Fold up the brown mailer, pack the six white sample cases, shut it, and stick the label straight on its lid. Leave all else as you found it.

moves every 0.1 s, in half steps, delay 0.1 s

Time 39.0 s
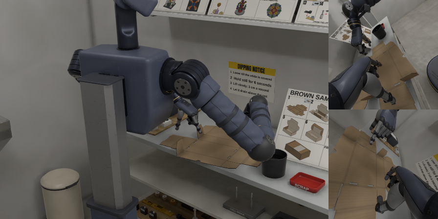C521 R575696682510598515448492585033t516513610i516580611m506544574r490540566l479539560e573659579 L520693699501600499413501550070t516511623i516396624m506456575r490460566l478461560e420647719

R563552548t500502497i500499497m500499500r500501500l500501500 L550522514
R542570541l500500501 L538530511
R519576525m500500501l500500501 L521538505
R504564511500502498500 L508536500
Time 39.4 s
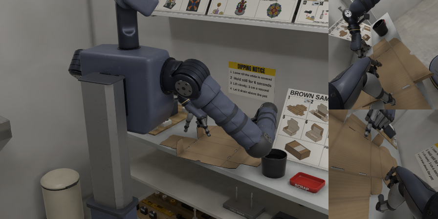C521 R587708691510598516451491586029t516516607i516578607m506543574r490541566l479539560e572661589 L529699702499600500414500550071t515512623i516396624m506456575r490460566l478461560e431648717

R495544503 L500528500
R486524505 L498520500
R481508512 L500516498
R478500515 L500516500
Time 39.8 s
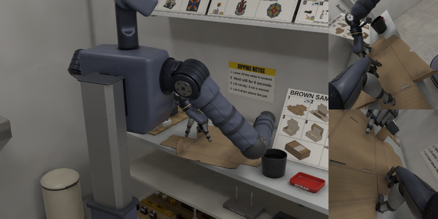C521 R586716693511598516451491587030t516516607i516579607m506544574r490541566l479539560e569664592 L530704702500600500413500550071t515512623i516396624m506456575r490460566l478461560e432650715

R476500515 L500516500
R476500515 L500514500
R478500515 L500514500
R478500513 L498514500
